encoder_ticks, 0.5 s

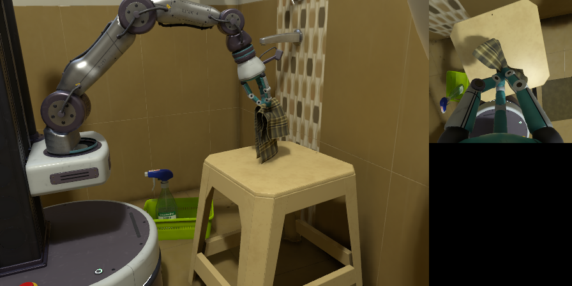R joints 13 36 68 53 117, 565 -116 595, 39 -9 -91, -61 -77 -19, 0, tips 0 1 121, 7 4 128, -4 2 126. Torso joints 152. Camera 87 -966 785, 34 89 -30, 93 -37 -3
2196,2453,2822,2645,3384,0,0,1,121,7,4,128,-4,2,126,152

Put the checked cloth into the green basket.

2188,2442,2785,2694,3385,64,0,30,93,-40,-23,68,34,-20,69,152
